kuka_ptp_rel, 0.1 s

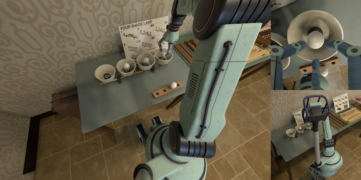R joints 26 22 83 5 66 111, 473 -228 181, 0 0 -100, -75 -66 0, 48, tips 0 -31 146, 28 16 147, -28 16 147. Torso joints 196. Base. Head -22 62. Camera 37 186 625, 44 -18 -88, -38 -93 0

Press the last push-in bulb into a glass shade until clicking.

PTP_REL {A1 0.74, A2 -2.71, A3 4.14, A4 0.18, A5 -1.33, A6 -0.92}
GRIP(63.2)
